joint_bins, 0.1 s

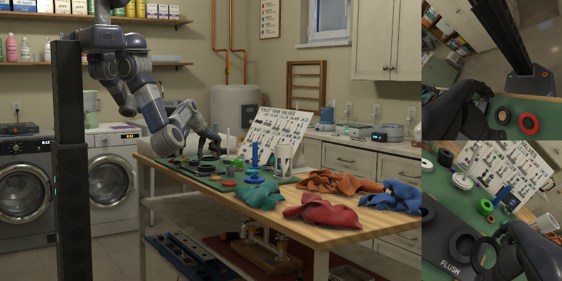R joints 62 33 -101 113 6 -78 47, 435 -124 90, 0 0 -100, 100 2 0, 50, tips 16 0 125, 15 86 125, 6 45 63, -10 43 56, -22 42 51. L joints 40 53 -81 72 87 -99 -109, 407 155 65, 0 0 -100, 77 64 0, 66, tips 15 -6 125, 23 -87 126, 6 -87 125, -10 -40 67, -22 -39 60. Torso joints 703. Base. Camera -468 -1840 451, 46 87 -15, 88 -47 0

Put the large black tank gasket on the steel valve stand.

117 129 131 121 130 132 127 94 128 128 128 128 128 128 128 128 128 128 128 128 128 128 128 128 128 128 128 128 128 128 177 128 128 128 128 128 128 128 128 128 128 128 128 128 128 128 128 128 128 128
